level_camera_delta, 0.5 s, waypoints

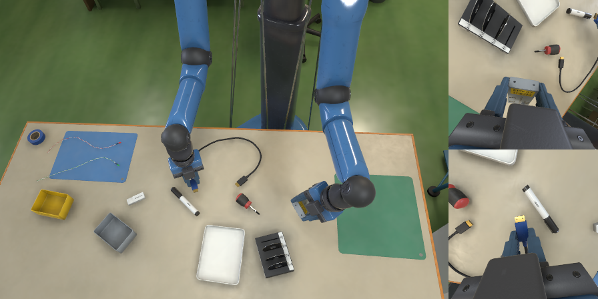R -203 1010 464, 3 99 -12, -96 0 -30, 19. L 129 972 344, -48 86 15, -46 -39 79, 50. Base. Camera 1100, -9 87 49, 100 10 0

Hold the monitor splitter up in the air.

R500491501501458498481 L382500511526468466490 B500500500
